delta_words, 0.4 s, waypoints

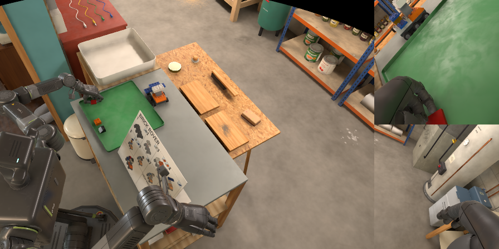R 64 852 252, 0 100 0, 100 0 3, 96, tips 15 -12 123, 21 106 124, 4 106 125, -13 107 122, -28 104 102. L -469 1299 1070, 0 100 0, -97 0 -23, 19, tips 16 -20 106, 18 -64 107, 7 -43 74, -10 -40 66, -21 -39 60. Base. Camera 1298, 5 81 58, 100 -6 0

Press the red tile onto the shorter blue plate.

R right 0 L right 1 up 5 close 18t501487497i502509496m500500495r500500495l501500495 B500500500
